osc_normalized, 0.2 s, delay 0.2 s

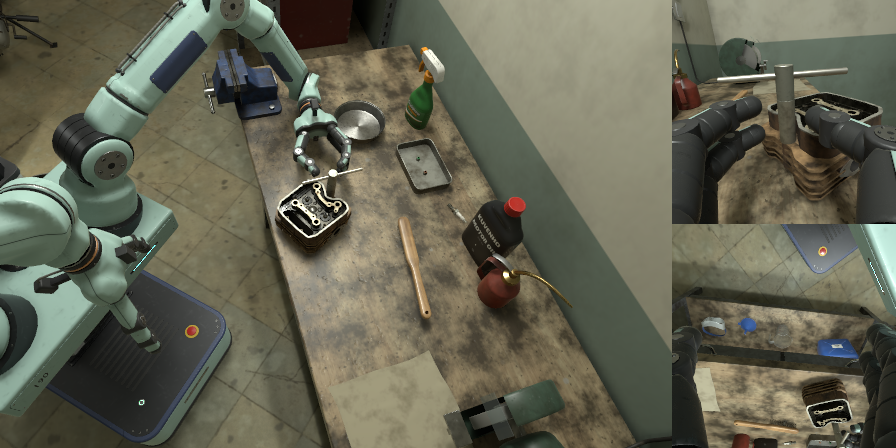R 349 24 241, 11 13 -99, -75 66 0, 152, tips 0 -92 177, 15 90 179, -15 90 179. L 456 523 103, 66 -75 0, -75 -66 0, 40, tips 0 32 177, 15 -30 178, -15 -30 178. Camera 714 -98 988, -16 48 -86, 89 46 9

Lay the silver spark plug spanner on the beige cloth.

[0.000, 0.000, 0.000, 0.000, 0.000, 0.000, -1.00, 0.000, 0.000, 0.000, 0.000, 0.000, 0.000, 0.000, 0.000, 0.000, 0.059, -0.069, 0.004, -0.002, -0.002, 0.032, 0.48, 0.000, 0.000, 0.000, 0.000, 0.000, 0.000, 0.000, 0.000, 0.000]
